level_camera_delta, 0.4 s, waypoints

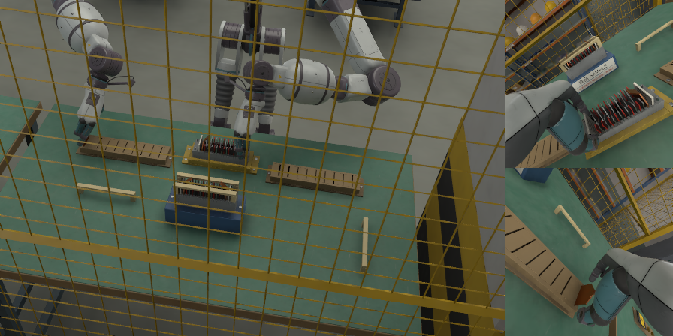R -473 1354 1457, -35 94 4, -14 -1 -99, 42, tips 21 15 153, 22 101 155, 9 54 93. L 48 1345 1411, 0 100 1, 14 -1 99, 29, tips 22 -25 153, 22 -92 154, 9 -56 80. Base. Camera 1420, 4 71 70, 100 -6 0

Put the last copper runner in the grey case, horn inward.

R499501500500500500489t500509500i500491500m500500500 L500500500500500500485t500496500i500507499m500500500 B500500500
